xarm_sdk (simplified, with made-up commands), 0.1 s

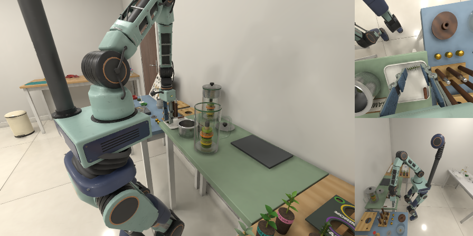R 414 160 815, 1 0 -100, 23 97 1, 46. Base. Camera -177 -501 1205, 65 64 -40, 69 -72 -3
arm.set_servo_cartesian([414.1, 160.2, 815.4, 179.6, 0.4, 166.9])
arm.set_gripper_position(285)
base.move(0.0, 0.0, 0.0)

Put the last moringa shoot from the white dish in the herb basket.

arm.set_servo_cartesian([413.7, 160.8, 808.5, 179.6, 0.5, 166.9])
